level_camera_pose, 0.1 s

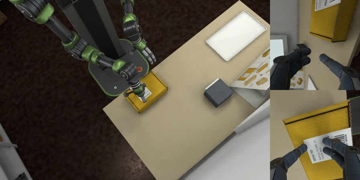R -167 1416 430, 2 100 -3, -49 3 87, 33, tips 0 -26 146, 12 25 146, -12 25 147. L -96 1371 627, 54 53 -65, -34 85 41, 18, tips 0 18 145, 12 -17 147, -12 -17 147. Base. Camera 2334, -13 94 31, 99 14 0
R458854357502600497451503587033t500500500i500500500m500500500 L476843407554553435466585541018t500500500i500500500m500500500 B500500500

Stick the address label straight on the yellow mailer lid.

R458858357502600497451503587034
